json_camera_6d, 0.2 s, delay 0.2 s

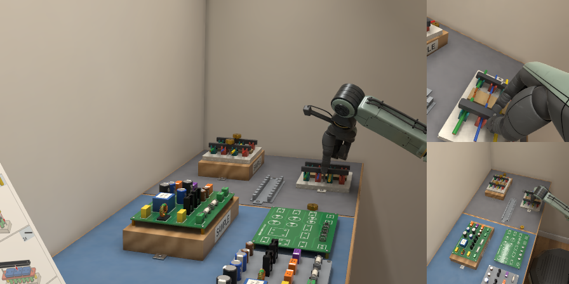R 328 72 1658, -20 93 32, 35 -23 91, 1, tips 20 41 149, 22 69 150, 8 53 78, -13 51 69. Base. Camera 1320, 2 -98 -21
{"arm": {"position": [0.328, 0.072, 1.658], "rotation": [-0.914, -0.291, 0.283, 0.354, -0.233, 0.906], "gripper": 0.001, "thumb": [0.020, 0.041, 0.149], "index": [0.022, 0.069, 0.150], "middle": [0.008, 0.053, 0.078], "ring": [-0.013, 0.051, 0.069]}, "base": [0.000, 0.000, 0.000]}

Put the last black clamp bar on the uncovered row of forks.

{"arm": {"position": [0.328, 0.079, 1.660], "rotation": [-0.914, -0.292, 0.283, 0.354, -0.233, 0.906], "gripper": 0.000, "thumb": [0.021, 0.046, 0.147], "index": [0.023, 0.063, 0.149], "middle": [0.008, 0.053, 0.077], "ring": [-0.013, 0.051, 0.069]}, "base": [0.000, 0.000, 0.000]}
